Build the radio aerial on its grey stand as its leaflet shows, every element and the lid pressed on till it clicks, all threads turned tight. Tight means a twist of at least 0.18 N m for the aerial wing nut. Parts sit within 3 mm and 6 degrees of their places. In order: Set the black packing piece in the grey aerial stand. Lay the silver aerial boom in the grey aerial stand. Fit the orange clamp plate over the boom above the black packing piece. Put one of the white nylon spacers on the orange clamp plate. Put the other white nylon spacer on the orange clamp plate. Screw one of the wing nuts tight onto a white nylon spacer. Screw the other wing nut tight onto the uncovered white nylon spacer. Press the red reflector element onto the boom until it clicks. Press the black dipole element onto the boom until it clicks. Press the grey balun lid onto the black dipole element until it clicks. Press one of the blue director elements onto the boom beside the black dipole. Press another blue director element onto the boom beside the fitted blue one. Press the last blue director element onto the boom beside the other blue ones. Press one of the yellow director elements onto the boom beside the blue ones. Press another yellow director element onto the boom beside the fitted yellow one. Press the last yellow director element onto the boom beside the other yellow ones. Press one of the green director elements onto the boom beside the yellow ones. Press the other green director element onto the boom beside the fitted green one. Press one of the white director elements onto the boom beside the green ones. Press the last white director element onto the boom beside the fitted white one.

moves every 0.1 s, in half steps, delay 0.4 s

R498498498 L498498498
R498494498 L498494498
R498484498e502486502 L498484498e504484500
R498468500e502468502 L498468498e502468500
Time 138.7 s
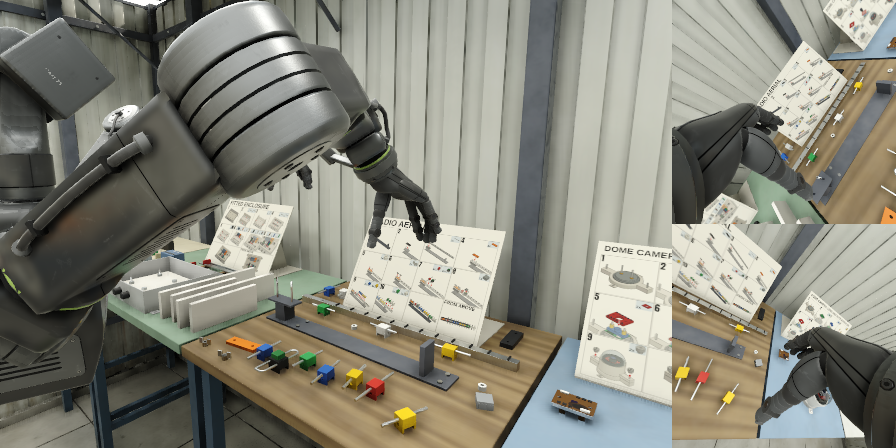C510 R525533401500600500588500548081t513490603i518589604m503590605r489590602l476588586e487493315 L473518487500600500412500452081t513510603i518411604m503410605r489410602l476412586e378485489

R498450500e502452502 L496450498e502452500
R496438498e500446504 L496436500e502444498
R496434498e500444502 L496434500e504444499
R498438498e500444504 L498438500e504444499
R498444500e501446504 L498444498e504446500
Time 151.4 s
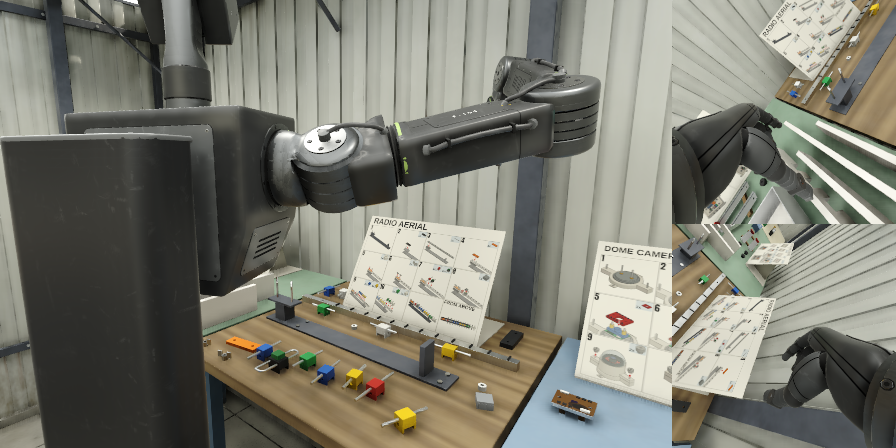C510 R595504478532592524442499581032t513509605i513570605m505537563r492534556l482533550e574489384 L411556527500600499411500454060t513511603i513412604m505463562r492466555l482468550e339503464

R511648493
R500650496
R496650498
R496650498e501530510
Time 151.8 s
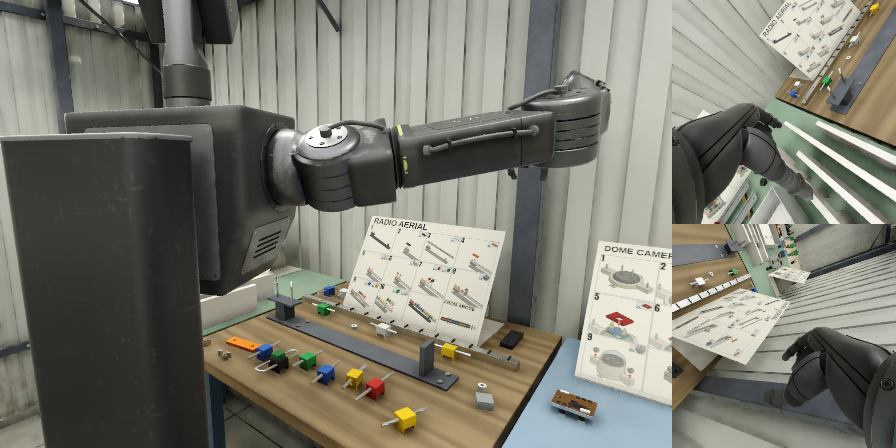C510 R612518472532587538425499566032t513509604i513570605m505537563r492534556l482533550e575495383 L411556527500600499411500454060t513511603i513412604m505463562r492466555l482468550e339503464

R498650498e501526520
R498650498e500532532
R498650498e498550536 Le501504504
R498650498e493568537
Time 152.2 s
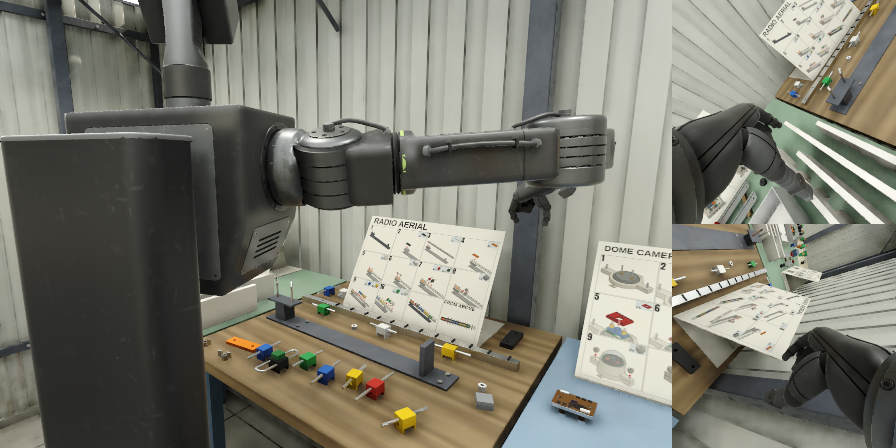C510 R613544472532587538424500565032t513509604i513570605m505537563r492534556l482533550e576502382 L411556527500600499411500454060t513511603i513412604m505463562r492466555l482468550e339503464

R498648498e491584543
R496646498e482592544
R496632498e478592546
R496614498e472588543
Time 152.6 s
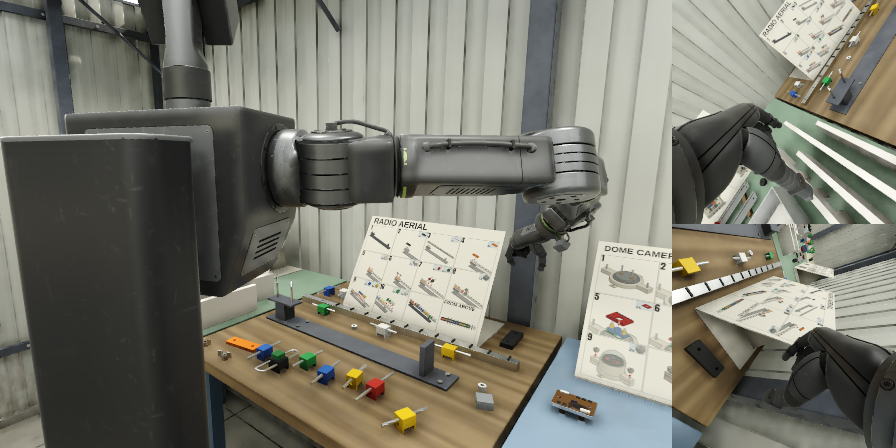C510 R613571472532587538424500565032t513509604i513570605m505537563r492534556l482533550e576509387 L411556527500600499411499454060t513511603i513412604m505463562r492466555l482468550e339504464

R492588501e473572539
R485566506e476558531
R478540513e481538520
R476522517e489524511
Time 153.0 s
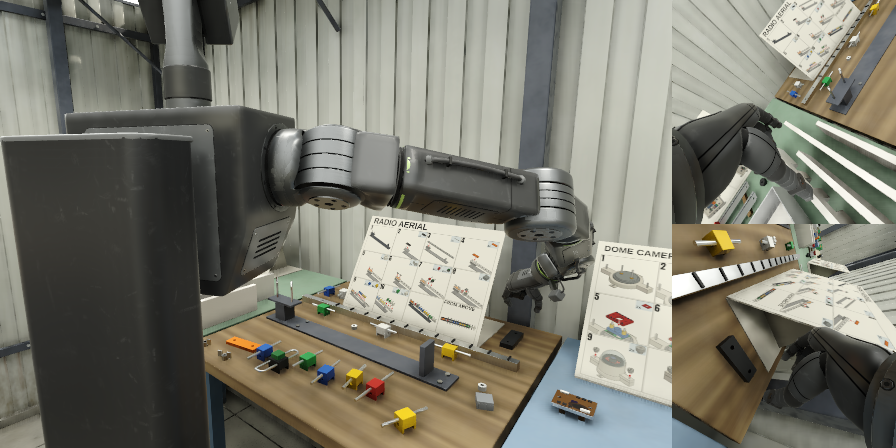C510 R613595473532587538424500565032t513509604i513570605m505537563r492534556l482533550e573525395 L411556527500600499411500454060t513511603i513412604m505463562r492466555l482468550e339504464

R482508512
R489500507
hold
hold
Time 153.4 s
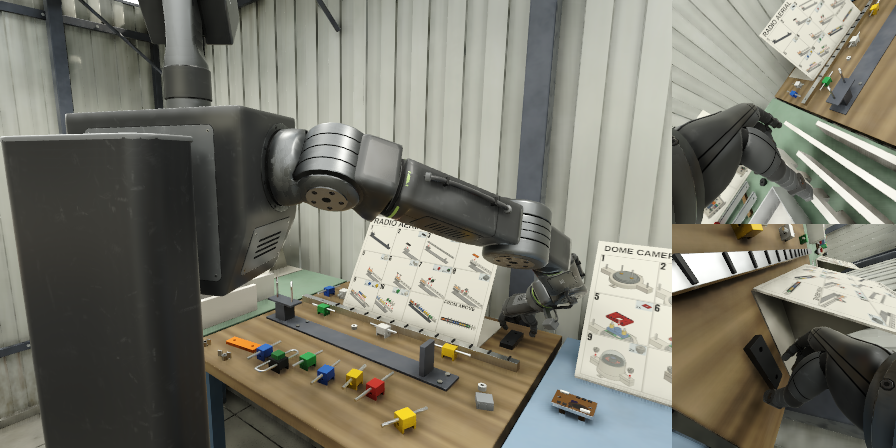C510 R610607474532587538424500565032t513509604i513570605m505537563r492534556l482533550e569533398 L411556527500600499411500454060t513511603i513412604m505463562r492466555l482468550e339503464

R498498498
hold
hold
hold
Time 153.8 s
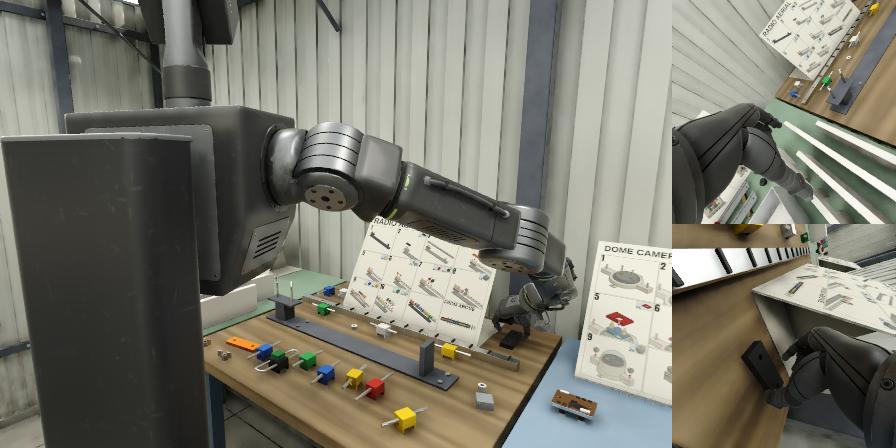C510 R609607476533586538424500565032t513509604i513570605m505537563r492534556l482533550e569533398 L411556527500600499411500454060t513511603i513412604m505463562r492466555l482468550e339503464

hold
R497496496
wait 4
R498508498t500506500i500495500
R498518498
R498524498i500495500
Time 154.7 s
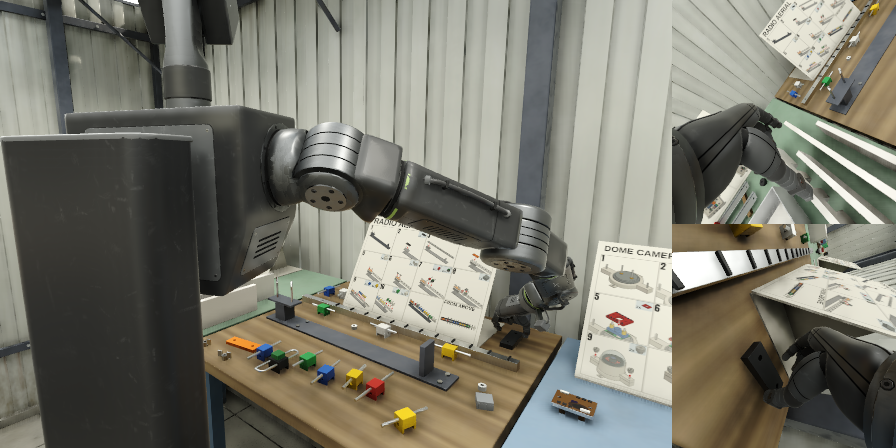C510 R608607475533586538424500565032t513509604i513570605m505537563r492534556l482533550e570533398 L411556527500600499411500454060t513511603i513412604m505463562r492466555l482468550e339503464

R498520500t500504500i500495500
R498512498t500504500i500495500
Rt500504500i500495500
R498500498t500504500i500495500
Rt500504500i500495500
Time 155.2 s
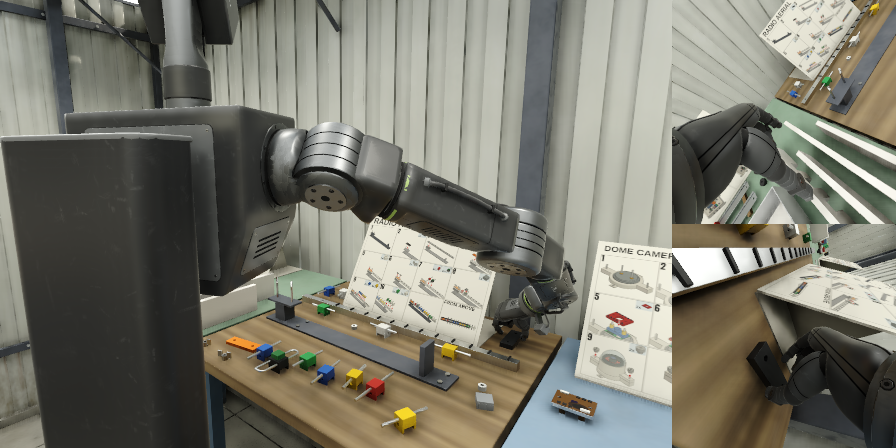C510 R608610475533587538424500565024t513515605i513565605m505537563r492534556l482533550e568535400 L411556527500600499411500454060t513511603i513412604m505463562r492466555l482468550e339503464

Rt500504500i500495500
Rt500504499i500496499m500500499r500500499l500500499
Rt501509498i501490498m500500498r500500498l500500498
Rt501515496i502485495m500500497r500500497l501500498
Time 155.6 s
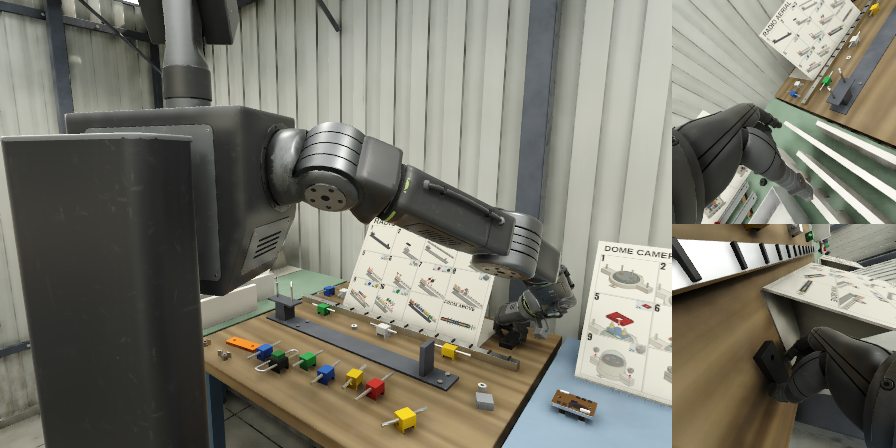C510 R608612475533586538424500565017t513518605i513559606m505537563r492534556l482533550e567536400 L411556527500600499411500454060t513511603i513412604m505463562r492466555l482468550e339503464

Rl501501498
R499496496t501516496i502484495m500500497r500500498l501501498
R501482494i502485496r500500498e503498488
R507464491m500500497r500500498l500500498e511490477
R516446484e516478470
R523432479m500500497r500500498l500500498
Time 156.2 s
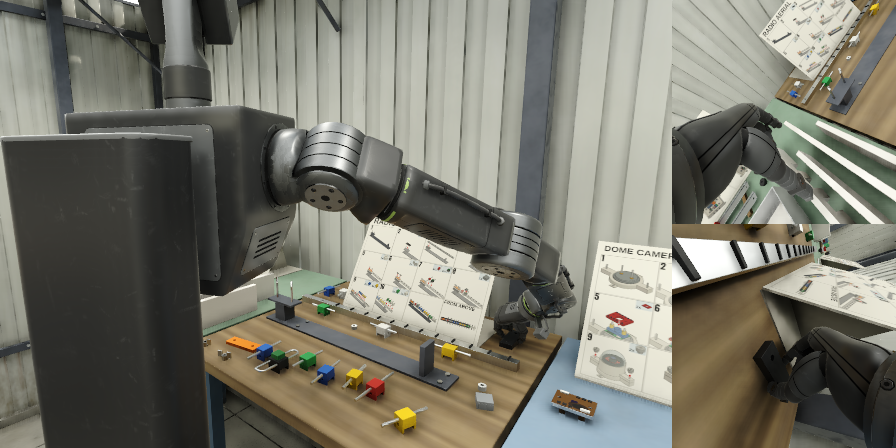C510 R608612475533587538424500565015t513520604i513557605m505537560r492534553l482534548e567536400 L411556527500600499411500454060t513511603i513412604m505463562r492466555l482468550e339503464

R519408480
R509382489
R502362496m500500498r500500498l500501498
R498350498
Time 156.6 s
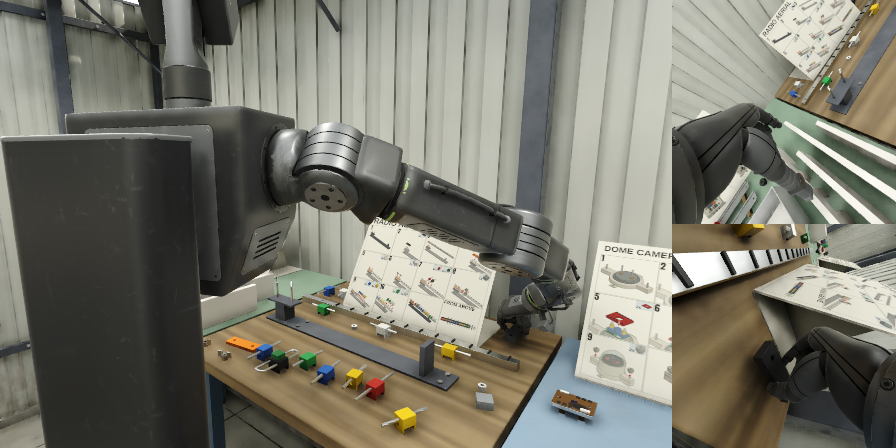C510 R611604473533587538424500565015t513520604i513557605m505537556r492534551l482534546e570533395 L411556527500600499411500454060t513511603i513412604m505463562r492466555l482468550e339503464

R498346498
R494346497m500501499r500501499
R482352502500494502500
R461362507500488502500
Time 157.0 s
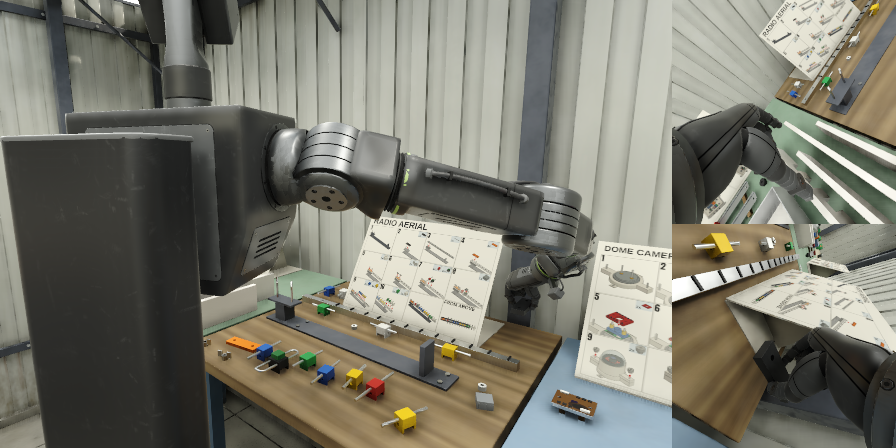C510 R612582472533586538424500565015t513520604i513557605m505537554r492534549l482534544e574521386 L411556527500600499411500454060t513511603i513412604m505463562r492466555l482468550e339503464

R423394517500476500500
R392430525500466500500e502480498
R365466532500458500500r500501499
R357486534500456502500
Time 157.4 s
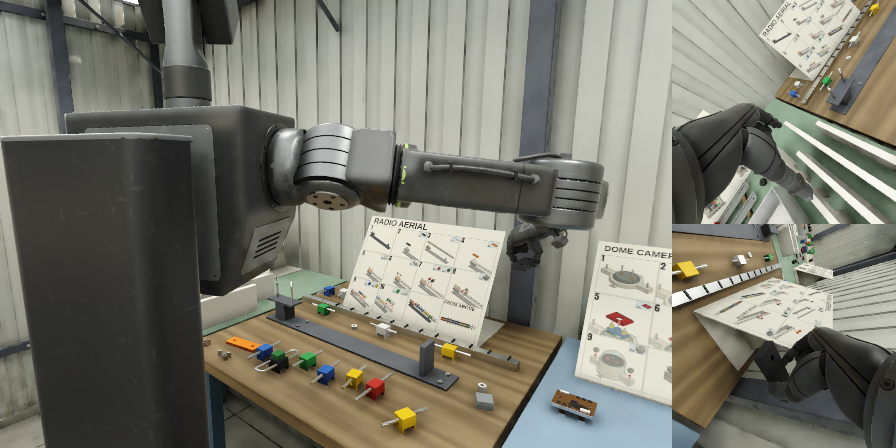C510 R610557473532587539422500563015t513520604i513557605m505538553r492534548l482535543e576512381 L411556527500600499411499454060t513511603i513412604m505463562r492466555l482468550e339503464

R352498536500454502500
R350500536502454502500
R350502536502454502500
R350500536502452502500
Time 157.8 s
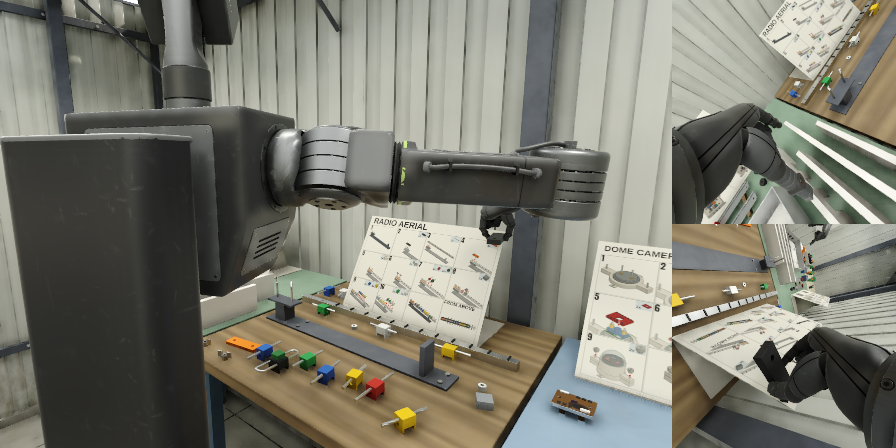C510 R589547478523587544411501545015t513520604i513557605m505538553r492535547l482535543e576510381 L411556527500600499411499454060t513511603i513412604m505463562r492466555l482468550e339504464

R350500536500452502500e493514574
R350500538500452502500e488514579
R352500536500454502500e483512589
R352502536500454500500e476516592
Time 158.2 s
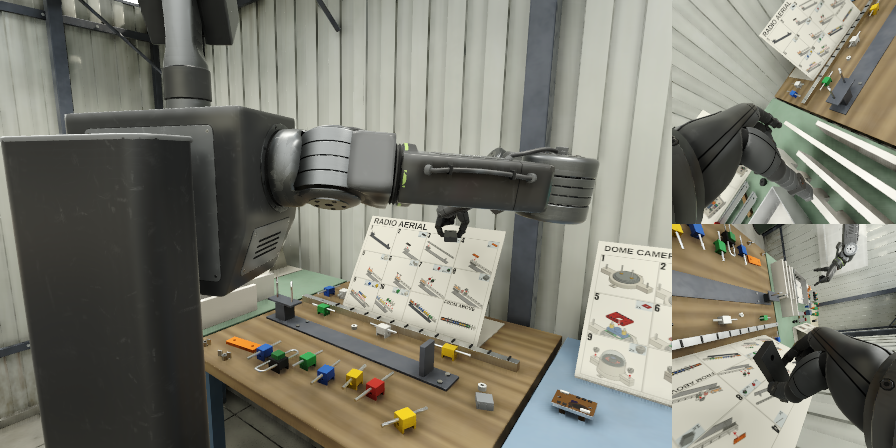C510 R564548485510587549402500520015t513520604i513557605m505538553r492535547l482535543e576513388 L411556527500600499411499454060t513511603i513412604m505463562r492466555l482468550e339503464

R354508536502456500500e469518599
R357518534502456500500e464520598
R359530535500456502500e453526603
R361538533500456502500e442530606
